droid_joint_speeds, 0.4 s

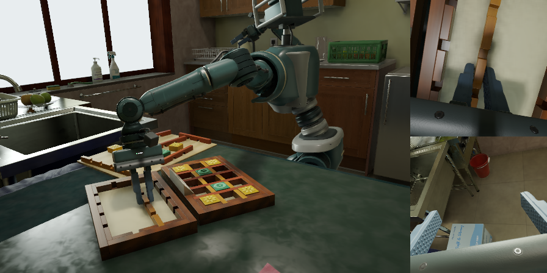R joints 91 84 -38 128 -91 83 43, 401 -318 351, 84 16 -51, 12 -99 -11, 110. L joints 47 110 -77 62 -83 75 101, 101 801 32, -27 19 -95, 56 83 1, 15. Torso joints 248. Base. Camera -389 1304 391, 51 -81 -30, -85 -52 -4

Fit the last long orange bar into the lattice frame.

[0.00, 0.01, 0.00, 0.00, 0.00, -0.01, 0.00, 0.00, 0.00, 0.01, 0.02, 0.00, 0.00, 0.02, -0.01, 0.77, 0.001, 0.000, 0.000, 0.000]
